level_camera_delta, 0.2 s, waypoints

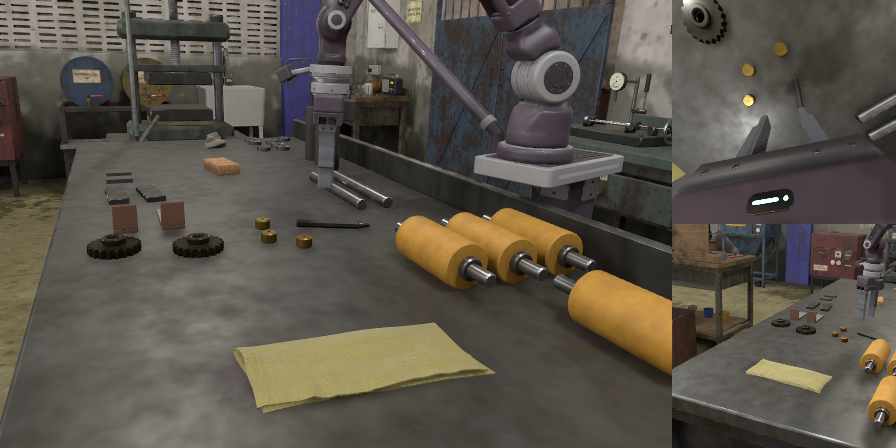R -13 199 948, -3 100 -1, 2 1 100, 49. Camera 301, 1 29 96, 100 -2 0

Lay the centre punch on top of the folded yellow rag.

R503535527501503497500
